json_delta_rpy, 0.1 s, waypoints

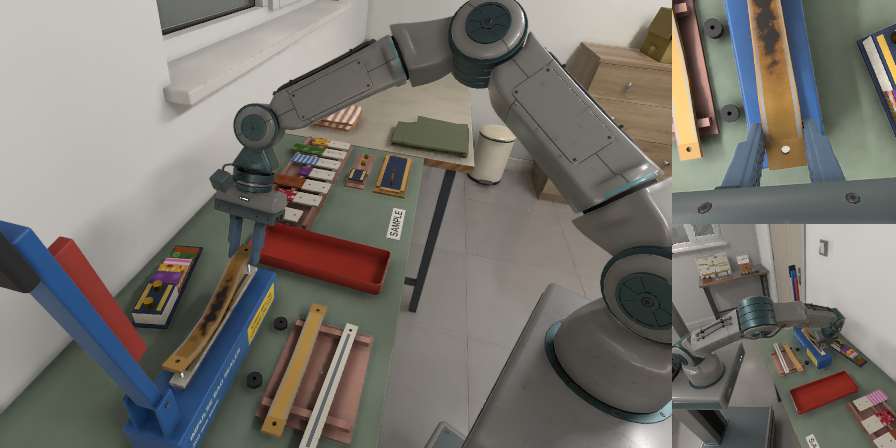R 611 182 139, -11 32 -94, 95 32 0, 30. Base. Camera 179 515 609, 47 -65 -59, -78 -62 7

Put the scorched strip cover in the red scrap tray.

{"arm": {"position": {"x": -5.8, "y": 11.5, "z": 95.2}, "rotation": {"roll": -0.1, "pitch": 0.0, "yaw": 0.5}, "grip": 0.24}}
